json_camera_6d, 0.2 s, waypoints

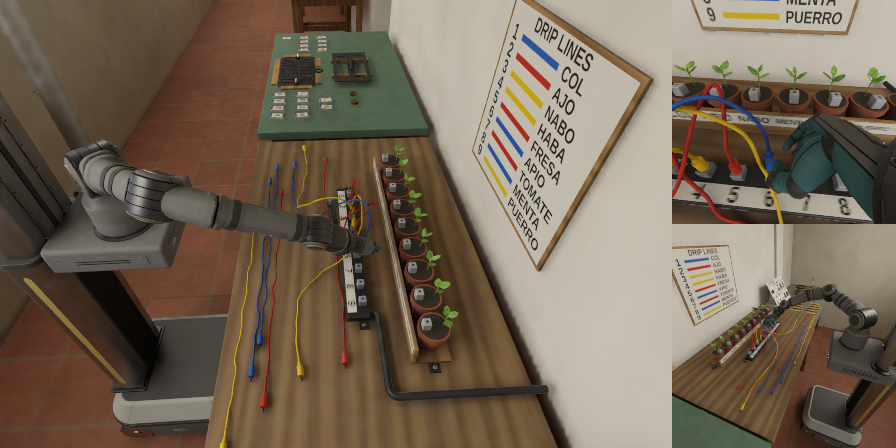R 64 55 977, 0 9 100, 95 30 -3, 8, tips 14 25 90, 15 54 92, 5 36 62. Base. Camera 1613, 0 -71 -70
{"arm": {"position": [0.064, 0.055, 0.977], "rotation": [0.303, -0.949, 0.090, 0.953, 0.302, -0.028], "gripper": 0.008, "thumb": [0.014, 0.025, 0.090], "index": [0.015, 0.054, 0.092], "middle": [0.005, 0.036, 0.062]}, "base": [0.000, 0.000, 0.000]}

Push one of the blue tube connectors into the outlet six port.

{"arm": {"position": [0.070, 0.055, 0.978], "rotation": [0.260, -0.955, 0.144, 0.948, 0.281, 0.149], "gripper": 0.009, "thumb": [0.015, 0.024, 0.091], "index": [0.014, 0.055, 0.092], "middle": [0.005, 0.037, 0.062]}, "base": [0.000, 0.000, 0.000]}
